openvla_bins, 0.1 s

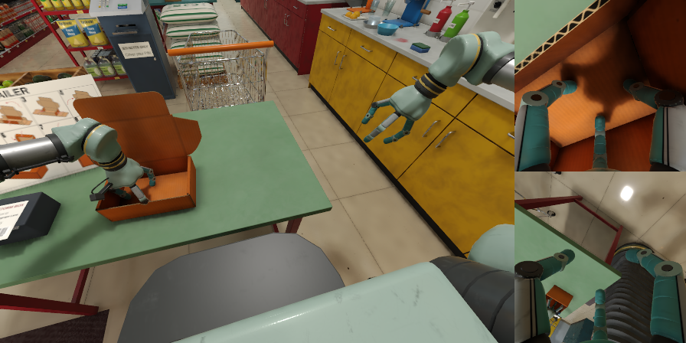R 362 -121 587, -34 52 78, 22 85 -47, 85, tips 0 -50 146, 44 25 147, -44 25 147. L -380 74 628, 1 64 77, -98 15 -11, 75, tips 0 47 147, 38 -25 146, -38 -23 146. Base. Camera 547, 0 -64 -77

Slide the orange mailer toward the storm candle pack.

128 128 128 128 129 128 152 128 128 128 128 128 128 128 128 128 116 132 125 127 127 127 144 128 127 128 128 129 128 128 128 128 128 128 128
